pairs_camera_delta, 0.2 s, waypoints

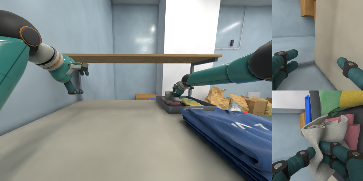R 303 16 718, 6 30 95, -1 95 -30, 3, tips 0 -11 145, 12 10 145, -12 8 144. L -236 -38 397, -2 29 96, 0 96 -30, 69, tips 0 44 145, 12 -42 147, -12 -43 147. Base. Head -6 9. Camera 236, 0 -99 -15

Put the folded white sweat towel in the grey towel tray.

R: position x=+0 y=+4 z=-9 rotation rx=-2.7 ry=+0.0 rz=-0.1 grip=-3 thumb thumb_x=+0 thumb_y=+12 thumb_z=-6 index index_x=+0 index_y=-8 index_z=-3 middle middle_x=+0 middle_y=-7 middle_z=-3 | L: position x=+0 y=+0 z=+0 grip=+1 thumb thumb_x=+0 thumb_y=+0 thumb_z=+0 index index_x=+0 index_y=+0 index_z=+0 middle middle_x=+0 middle_y=+0 middle_z=+0 | base forward=+0 left=+0 turn_left=+0.0
